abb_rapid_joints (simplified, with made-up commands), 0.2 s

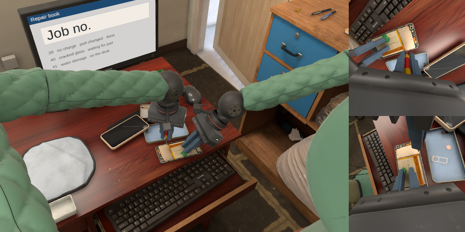R joints 80 64 -112 121 89 -26 -30, 608 -194 21, 15 66 -74, 97 -22 0, 13. L joints 90 12 -111 101 86 -69 44, 659 -147 57, 0 0 -100, 71 70 0, 13. Torso joints 658. Base. Camera 95 211 824, 58 -40 -71, -53 -85 4
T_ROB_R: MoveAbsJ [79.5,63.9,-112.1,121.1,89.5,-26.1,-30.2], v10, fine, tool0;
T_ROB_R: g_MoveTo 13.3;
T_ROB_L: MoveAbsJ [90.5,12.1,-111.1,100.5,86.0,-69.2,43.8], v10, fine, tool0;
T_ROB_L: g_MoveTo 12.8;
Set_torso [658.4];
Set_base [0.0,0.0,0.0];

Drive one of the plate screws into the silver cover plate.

T_ROB_R: MoveAbsJ [79.5,63.7,-112.3,121.0,89.1,-26.3,-29.8], v20, fine, tool0;
T_ROB_R: g_MoveTo 13.4;
T_ROB_L: MoveAbsJ [90.9,11.9,-111.7,100.4,86.4,-68.6,15.2], v20, fine, tool0;
T_ROB_L: g_MoveTo 0.0;
Set_torso [656.6];
